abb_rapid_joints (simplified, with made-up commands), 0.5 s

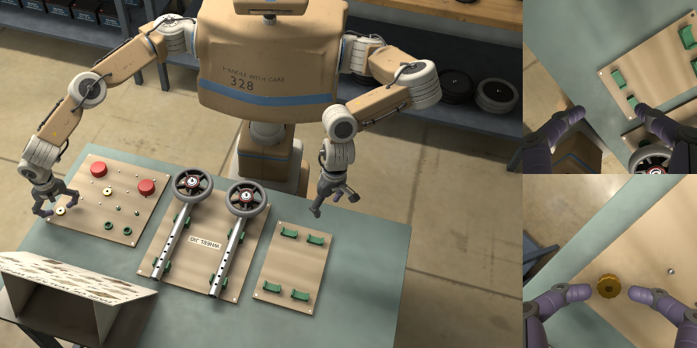R joints 91 40 -133 32 -63 36 -36, 440 -568 10, 0 0 -100, -60 80 0, 37, tips 0 -27 130, 0 27 131. L joints 124 24 -119 103 -69 25 -53, 400 218 171, 0 0 -100, 79 -62 0, 57, tips 0 37 146, 0 -36 147. Torso joints 504. Base. Camera 1173 145 1344, -59 -8 -81, -15 99 1
T_ROB_R: MoveAbsJ [90.5,40.4,-133.3,32.1,-62.7,35.6,-36.2], v10, fine, tool0;
T_ROB_R: g_MoveTo 36.8;
T_ROB_R: Set_thumb [0.0,-26.8,130.1];
T_ROB_R: Set_index [0.0,26.6,130.9];
T_ROB_L: MoveAbsJ [123.7,24.2,-118.8,102.6,-69.4,25.3,-52.7], v10, fine, tool0;
T_ROB_L: g_MoveTo 56.7;
T_ROB_L: Set_thumb [0.0,36.9,145.6];
T_ROB_L: Set_index [0.0,-36.4,146.5];
Set_torso [503.9];
Set_base [0.0,0.0,0.0];

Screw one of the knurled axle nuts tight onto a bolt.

T_ROB_R: MoveAbsJ [88.6,39.8,-133.6,30.6,-60.9,36.4,-35.6], v20, fine, tool0;
T_ROB_R: g_MoveTo 37.0;
T_ROB_R: Set_thumb [0.0,-26.7,130.1];
T_ROB_R: Set_index [0.0,26.7,130.9];
T_ROB_L: g_MoveTo 57.2;
T_ROB_L: Set_thumb [0.0,37.2,145.7];
T_ROB_L: Set_index [0.0,-37.2,146.5];
